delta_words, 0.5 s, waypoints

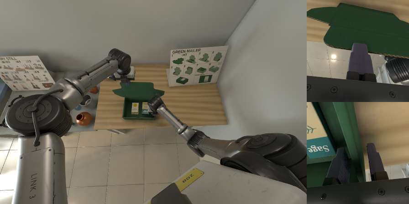R 12 812 239, 0 100 0, 100 0 -2, 31. L -145 561 345, 0 100 0, 100 0 -2, 0. Base. Head -31 69. Camera 1655, 0 93 36, 100 0 0

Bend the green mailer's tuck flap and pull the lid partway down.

R right 0 tipaway 0 close 30 L down 8 near 30 tipaway 0 open 2 B500500500
